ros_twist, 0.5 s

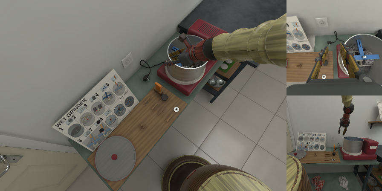R 666 -274 303, 63 10 -77, 15 -99 0, 45. Base. Camera 345 84 951, 36 -18 -91, -63 -77 -10

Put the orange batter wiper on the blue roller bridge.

twist: {linear: {x: -0.038, y: 0.109, z: -0.183}, angular: {x: 0.00, y: 0.04, z: -0.01}}
gripper: {position: 0.045}
cmd_vel: {linear: {x: 0.000, y: 0.000}, angular: {z: 0.000}}
